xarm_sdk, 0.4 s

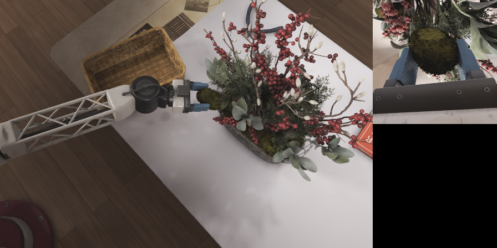R 1249 -427 230, 75 -63 -19, 64 77 0, 60. Camera 974 -725 1124, 18 28 -94, 75 -66 -5
arm.set_servo_cartesian([1249.2, -427.3, 229.9, -179.0, 79.0, 141.2])
arm.set_gripper_position(545)

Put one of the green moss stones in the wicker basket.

arm.set_servo_cartesian([1217.5, -405.8, 263.6, -177.6, 77.4, 143.2])
arm.set_gripper_position(465)
